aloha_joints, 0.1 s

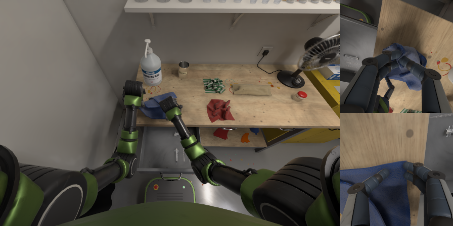R joints -29 15 90 -20 -70 -149, 566 7 922, 0 0 -100, -100 2 0, 28, tips 0 -23 145, 12 22 147, -12 22 147. L joints -7 14 110 -13 -85 -164, 582 180 1027, 0 0 -100, 98 21 0, 0, tips 0 14 144, 12 0 145, -12 1 146. Torso joints 705. Base. Head 0 58. Camera 103 1 1697, 53 0 -85, 0 -100 0
[-0.130, 0.244, 1.916, -0.218, -1.490, -2.859, 0.00, 0.000, 0.014, 0.144, 0.012, 0.000, 0.145, -0.012, 0.001, 0.146, -0.507, 0.257, 1.576, -0.351, -1.226, -2.599, 0.22, 0.000, -0.023, 0.145, 0.012, 0.022, 0.147, -0.012, 0.022, 0.147, 0.705, 0.000, 0.000, 0.000, 0.001, 1.013]

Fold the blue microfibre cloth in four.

[-0.130, 0.244, 1.916, -0.219, -1.490, -2.858, 0.00, 0.000, -0.015, 0.127, 0.012, 0.021, 0.131, -0.012, 0.024, 0.131, -0.507, 0.255, 1.563, -0.354, -1.212, -2.593, 0.22, 0.000, -0.023, 0.146, 0.012, 0.022, 0.147, -0.012, 0.022, 0.147, 0.705, 0.000, 0.000, 0.000, 0.000, 1.013]
